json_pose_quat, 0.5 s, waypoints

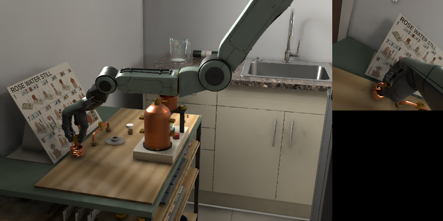R 762 37 940, 5 -1 -100, 96 -26 5, 11, tips 20 41 148, 30 72 150, 8 70 150, -13 48 75. Base. Camera 137 1228 1504, 23 -91 -33, -97 -25 1
{"arm": {"position": [0.762, 0.037, 0.940], "rotation": [0.021, 0.794, 0.607, 0.017], "gripper": 0.011, "thumb": [0.020, 0.041, 0.148], "index": [0.030, 0.072, 0.150], "middle": [0.008, 0.070, 0.150], "ring": [-0.013, 0.048, 0.075]}, "base": [0.000, 0.000, 0.000]}

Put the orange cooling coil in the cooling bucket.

{"arm": {"position": [0.757, 0.033, 0.954], "rotation": [0.021, 0.795, 0.606, 0.016], "gripper": 0.000, "thumb": [0.021, 0.050, 0.146], "index": [0.030, 0.067, 0.148], "middle": [0.008, 0.066, 0.148], "ring": [-0.013, 0.050, 0.069]}}
